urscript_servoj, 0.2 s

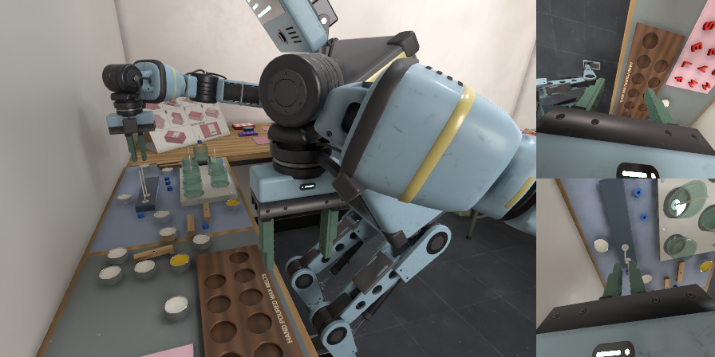R joints 131 28 -85 78 -85 100 -39, 599 -169 142, -1 0 -100, -100 0 1, 14. L joints 139 87 -80 131 -72 108 -43, 344 390 163, 0 0 -100, 100 -1 0, 70. Torso joints 297. Base. Camera 467 688 408, -25 -88 -40, -96 28 -2
servoj([2.2949, 0.4944, -1.4752, 1.3686, -1.4839, 1.7536, -0.6874]) # right
rq_move(223) # right
servoj([2.4262, 1.5169, -1.3975, 2.2915, -1.2621, 1.8837, -0.7536]) # left
rq_move(94) # left
set_torso([0.297])
set_base([0.000, 0.000, 0.0000])

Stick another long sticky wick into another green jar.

servoj([2.2910, 0.4982, -1.4765, 1.3754, -1.4886, 1.7472, -0.6860]) # right
set_base([0.000, 0.000, 0.0001])
